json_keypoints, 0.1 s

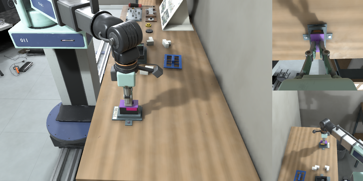R 494 435 68, 0 0 -100, 100 0 0, 9. Camera 986 490 531, -76 -4 -65, -4 100 -2
{"arm": {"points": [494.1, 435.2, 187.9, 479.6, 435.3, 67.9, 508.7, 435.4, 67.9]}}

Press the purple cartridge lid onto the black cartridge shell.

{"arm": {"points": [494.2, 435.3, 192.7, 480.9, 435.2, 72.7, 507.2, 435.4, 72.7]}}
